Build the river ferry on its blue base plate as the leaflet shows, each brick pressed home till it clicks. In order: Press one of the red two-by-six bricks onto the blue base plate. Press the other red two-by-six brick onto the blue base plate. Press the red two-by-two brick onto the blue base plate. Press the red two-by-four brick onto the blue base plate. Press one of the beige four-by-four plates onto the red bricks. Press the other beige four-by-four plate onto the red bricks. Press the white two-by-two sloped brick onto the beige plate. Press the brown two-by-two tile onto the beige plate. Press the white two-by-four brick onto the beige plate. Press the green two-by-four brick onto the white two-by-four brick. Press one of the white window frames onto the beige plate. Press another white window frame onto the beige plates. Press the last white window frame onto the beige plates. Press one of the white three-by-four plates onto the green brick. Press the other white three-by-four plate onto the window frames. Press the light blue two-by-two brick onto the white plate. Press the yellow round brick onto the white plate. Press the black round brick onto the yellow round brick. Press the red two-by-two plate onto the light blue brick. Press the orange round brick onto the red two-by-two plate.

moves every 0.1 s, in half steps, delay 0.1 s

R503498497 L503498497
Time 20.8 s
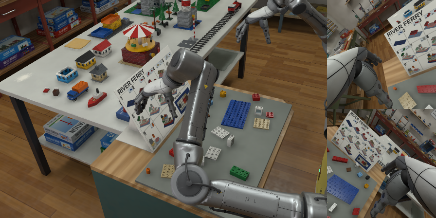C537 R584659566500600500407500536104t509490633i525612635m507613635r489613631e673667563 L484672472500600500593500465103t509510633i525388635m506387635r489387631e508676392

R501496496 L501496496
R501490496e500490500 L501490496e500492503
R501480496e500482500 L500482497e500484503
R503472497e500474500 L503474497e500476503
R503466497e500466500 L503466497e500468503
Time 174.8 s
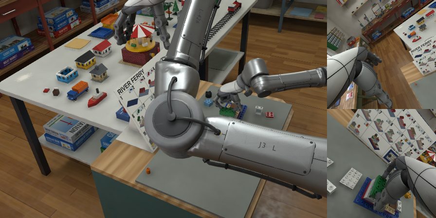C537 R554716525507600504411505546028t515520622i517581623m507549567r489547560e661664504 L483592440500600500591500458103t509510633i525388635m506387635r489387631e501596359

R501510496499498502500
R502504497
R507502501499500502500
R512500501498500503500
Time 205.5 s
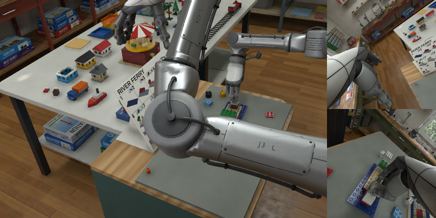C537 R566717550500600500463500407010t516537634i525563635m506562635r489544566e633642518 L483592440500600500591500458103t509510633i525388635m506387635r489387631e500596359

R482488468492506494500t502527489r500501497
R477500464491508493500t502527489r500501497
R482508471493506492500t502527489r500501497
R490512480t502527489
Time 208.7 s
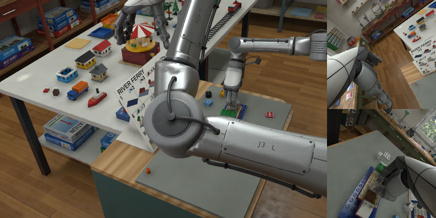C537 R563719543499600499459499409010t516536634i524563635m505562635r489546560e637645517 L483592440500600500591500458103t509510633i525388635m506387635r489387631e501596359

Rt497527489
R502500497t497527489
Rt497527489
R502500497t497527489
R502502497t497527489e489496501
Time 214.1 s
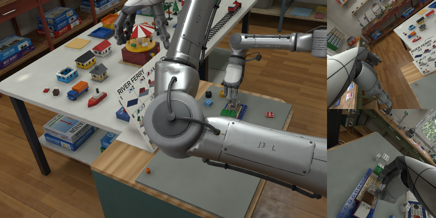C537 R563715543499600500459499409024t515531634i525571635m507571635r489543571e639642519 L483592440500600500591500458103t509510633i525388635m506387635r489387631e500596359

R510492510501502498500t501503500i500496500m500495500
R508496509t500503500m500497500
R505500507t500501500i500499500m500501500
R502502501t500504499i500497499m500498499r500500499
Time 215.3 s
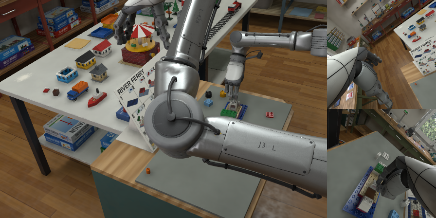C537 R564714546499600500458500409000t518546631i525559634m507560633r489544568e638642519 L483592440500600500591500458103t509510633i525388635m506387635r489387631e500596359

R502510497m500504502r500500503
R502508494
R504510495
R502512497
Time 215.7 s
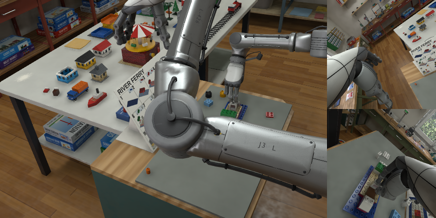C537 R564716546499600500458500409010t516537634i525563635m507564635r489544571e638642518 L483592440500600500591500458103t509510633i525388635m506387635r489387631e500596359

R504514498i501503501
R504516498
Ri501504501
hold
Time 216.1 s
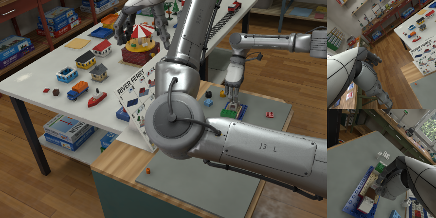C537 R564716546499600499458499409009t516537634i525561634m507563635r489544571e637643518 L483592439500600500591500458103t509510633i525388635m506387635r489387631e501596359

R504512498i501505502m500501501
R503504500i501506502
R503496500
R502488497501500498500m500501501
R502488494i501504502
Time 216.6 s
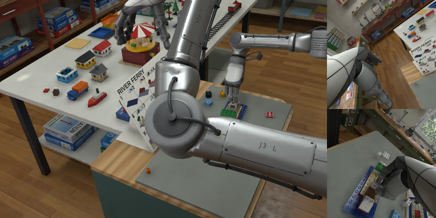C537 R564716546499600500458499409011t516537634i526564635m507564635r489544571e637643518 L483592440500600500591500458103t509510633i525388635m506387635r489387631e501596359

Ri500499500
Ri499497499m500499499
R501496496
R500496497
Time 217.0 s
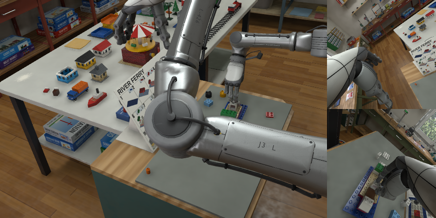C537 R565715546500600500458500409012t516537634i526566636m507565636r489544571e638642519 L483592440500600500591500458103t509510633i525388635m506387635r489387631e500596359

R500488497500502500500i500499500
R498480499500506500500t500498500i500501500m500502500
R494480501500512500500t499495500i500505500m500506500
R490484500500520500500t499493500i500507500m500508501
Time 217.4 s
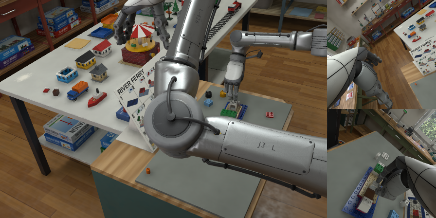C537 R564713546500600500456500410012t516536634i525565636m507564635r489544571e639641519 L483592440500600500591500458103t509510633i525388635m506387635r489387631e500596359

R482486501500532500500i500506500
R475488503500542500500m500503500
R469490506502550501500e514498501
R467492507502554501500e517498501
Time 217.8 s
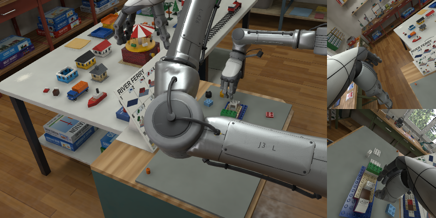C537 R560711547501600500438500422026t515530634i525572635m507572636r489544571e642641519 L483592440500600500591500458103t509510633i525388635m506387635r489387631e500596359

R467494507502558501500e516502500
R465496506500558503500e515506497
R464496507500558503500
R465500506502558501500
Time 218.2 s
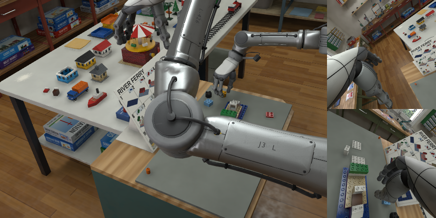C537 R553710549501600500412500452026t515530634i525572635m507572635r489544571e646640519 L483592440500600500591500458103t509510633i525388635m506387635r489387631e500596359

R465500506502558501500
R465500506502558501500
R464500507502558501500
R462502506503558502500
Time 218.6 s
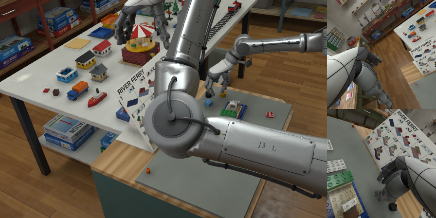C537 R545710551501600499400501492026t515530634i525572635m507572635r489544571e648641519 L483592440500600500591500458103t509510633i525388635m506387635r489387631e500596359

R463504504503558502500
R465506506503558502500
R465506506502558501500
R465508506503558500500
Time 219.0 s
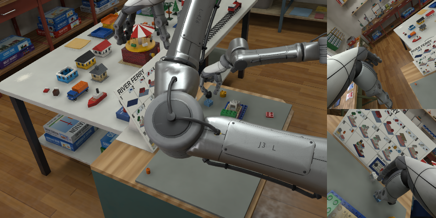C537 R538711553500600499406500533026t515530634i525572635m507572635r489544571e644649516 L483592440500600500591500458103t509510633i525388635m506387635r489387631e500596359

R462510506503558500500
R464512507503558500500
R468514505503552500500
R475514503503544500500
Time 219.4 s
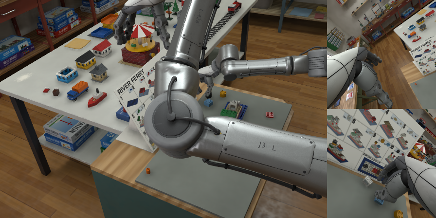C537 R530713555500600499427501568026t515530634i525572635m507572635r489544571e633659509 L483592440500600500591500458103t509510633i525388635m506387635r489387631e500596359

R479512501503532500500
R486512499503524500500
R493512499501514498500
R498512499501508498500
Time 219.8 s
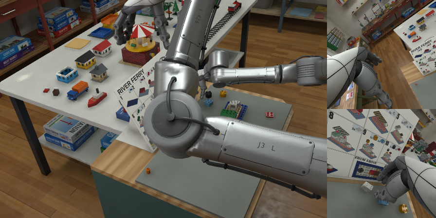C537 R525716557499600500446500584026t515530634i525572635m507572635r489544571e624663504 L483592440500600500591500458103t509510633i525388635m506387635r489387631e501596359

R500506497
hold
hold
hold
